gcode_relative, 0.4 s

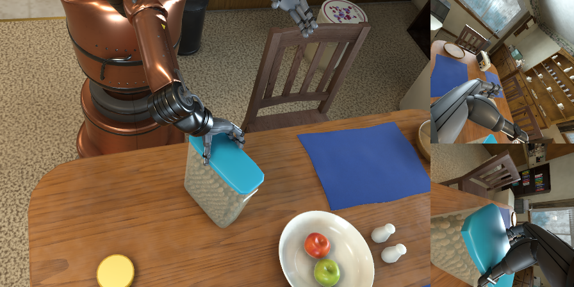R 638 130 1009, 41 20 -89, -43 90 0, 81, tips 10 -10 103, 17 87 105, 3 85 105, -11 81 102. L 517 270 1292, 96 -28 4, -28 -88 38, 81, tips 13 10 103, 18 -89 104, 3 -89 105, -11 -90 102. Camera 1055 -130 1747, -49 28 -82, 27 95 16

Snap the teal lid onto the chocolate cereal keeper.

T1 G91 G1 X0.6 Y-0.5 Z12.4 A0.0 B0.0 C0.0 S67.7
T1 M100 (thumb) -1.5 -5.4 -0.5
T1 M100 (index) 0.3 2.7 0.0
T1 M100 (middle) -0.3 1.4 0.9
T1 M100 (ring) 0.4 0.9 -0.3
T2 G91 G1 X0.0 Y-0.4 Z0.0
